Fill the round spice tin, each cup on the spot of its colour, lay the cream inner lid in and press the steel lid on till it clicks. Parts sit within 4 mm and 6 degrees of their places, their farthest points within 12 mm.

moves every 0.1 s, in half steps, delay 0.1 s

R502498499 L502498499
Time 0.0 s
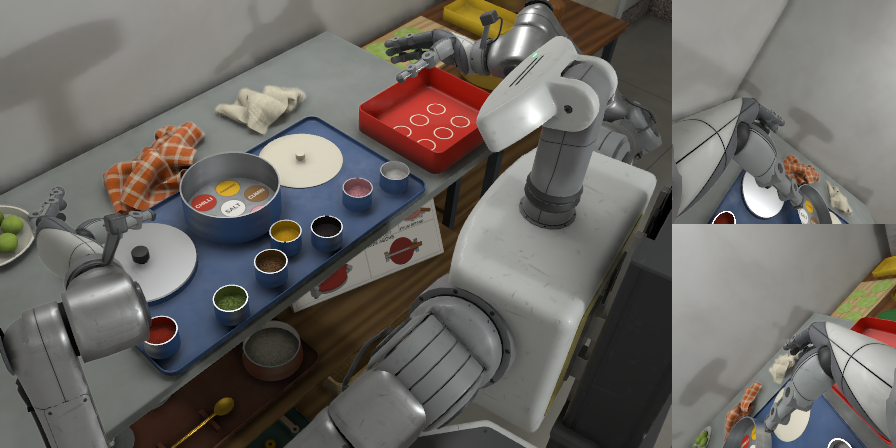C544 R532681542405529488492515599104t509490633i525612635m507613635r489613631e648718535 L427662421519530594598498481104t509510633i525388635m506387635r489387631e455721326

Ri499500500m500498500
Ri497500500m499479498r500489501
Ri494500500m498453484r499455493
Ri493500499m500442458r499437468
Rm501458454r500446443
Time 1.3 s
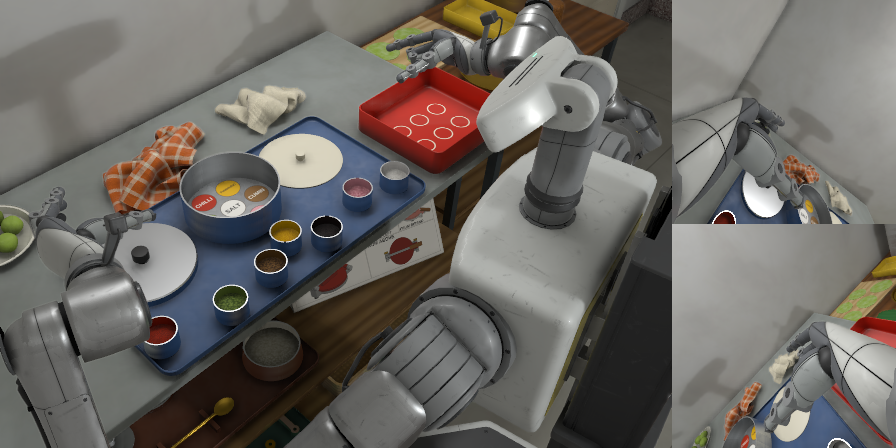C544 R532681542405529488492515599073t509490633i517612634m507547580r489544571e648718535 L428662421519530594598498481104t509510633i525388635m506387635r489387631e455721326

B456500500
B449500500
B448500500
B454500500
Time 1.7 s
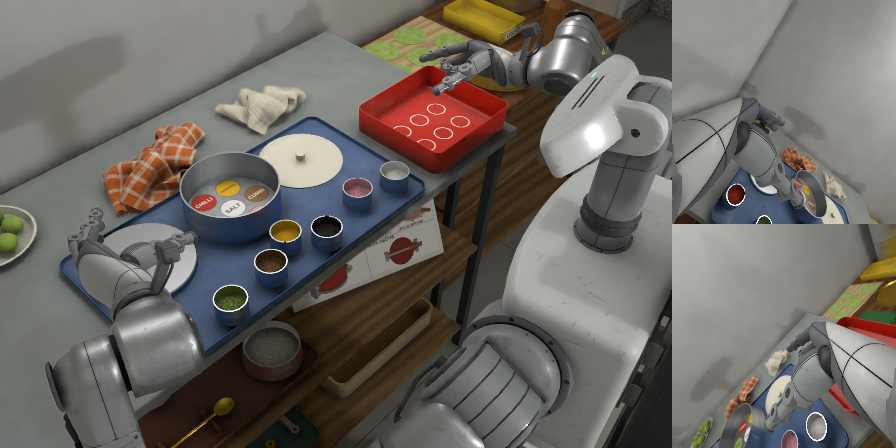C544 R552680528405529488492514599073t509490633i517612634m507547580r489543571e667718521 L447661407518530594598499481104t509510633i525388635m506387635r489387631e474721312

B466500500
B483500500
hold
hold
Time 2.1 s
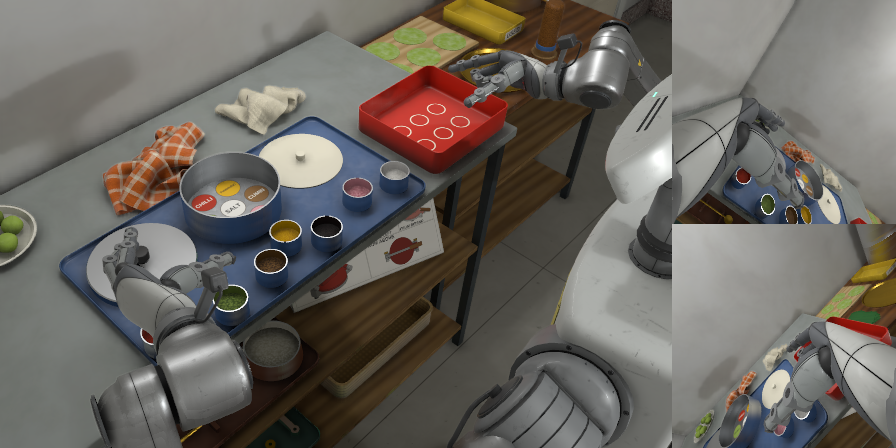C544 R559681523405529488492514599073t509490633i517612634m507547580r489543571e674718516 L455661402518530594598499481104t509510633i525388635m506387635r489387631e482721307

hold
hold
hold
hold
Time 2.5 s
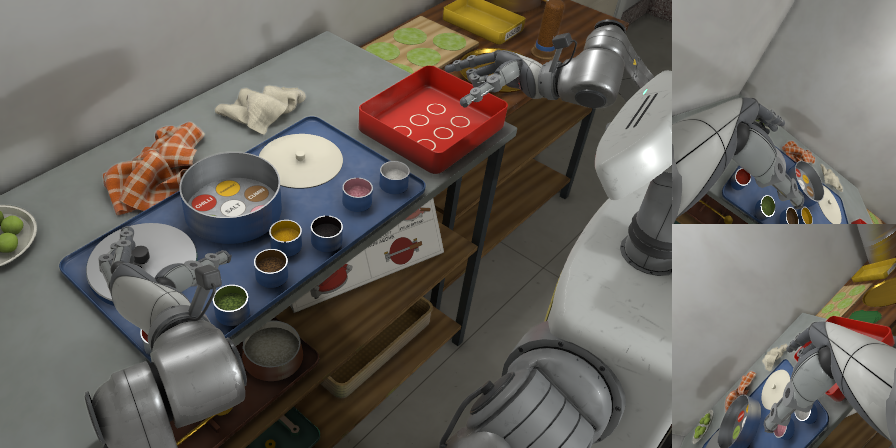C544 R559681524405529488492515599073t509490633i517612634m507547580r489543571e674718516 L454661402519530594598499481104t509510633i525388635m506387635r489387631e481721307

hold
hold
hold
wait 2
R501500497
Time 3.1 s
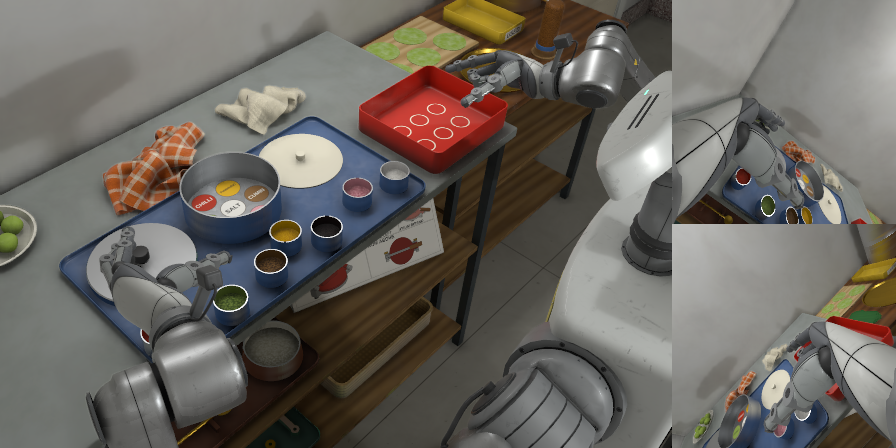C544 R559681524405529488492515599073t509490633i517612634m507547580r489543571e674718516 L454662402519530594598498481104t509510633i525388635m506387635r489387631e481721307

R498500490496496500500
R495502480489492501500e498494505
R490504469483488501500e501490506
R487506458477484502500e499488507
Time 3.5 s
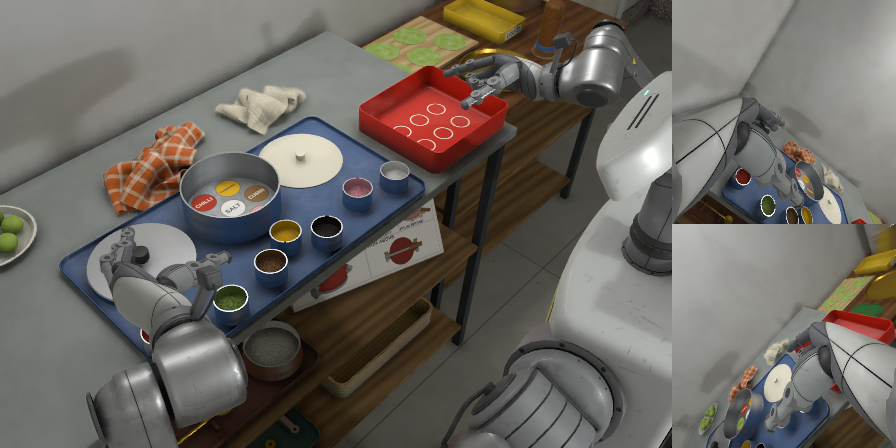C544 R558682521406528483489520597073t509490633i517612634m507547580r489543571e674717517 L454662402519530594598498481104t509510633i525388635m506387635r489387631e481721307

R486506447470480503500e499486507
R487508435463476502500e499484507
R489504428455474499500e497482512
R492500422446474499500e494478511
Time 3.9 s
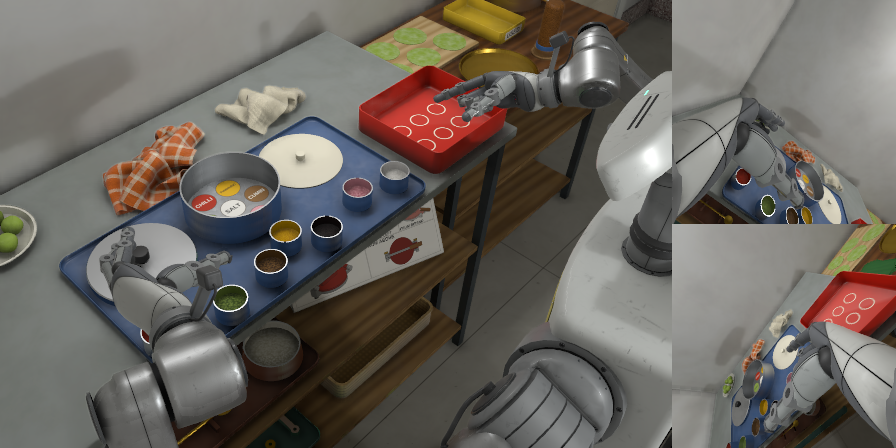C544 R554683505410518460472547584073t509490633i517612634m507547580r489543571e674713519 L454662402519530594598498481104t509510633i525388635m506387635r489387631e481721307

R495494418438474496500e498474514
R499486419430474493500e496472515
R503476421422476490500e496472515
R505464431417478488500e495472513
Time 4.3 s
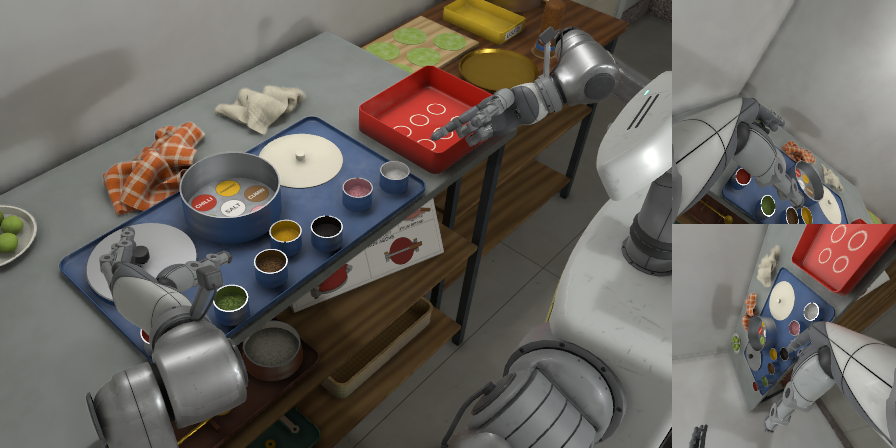C544 R553680489418500442464578550073t509490633i517612634m507547580r489543571e673709521 L454662402519530594598498481104t509510633i525388635m506387635r489387631e481721307

R504452443409482485500e495474513
R501436460401486482500e491476513
R496422482394492481500e490480511
R487410506389498479500e488484512
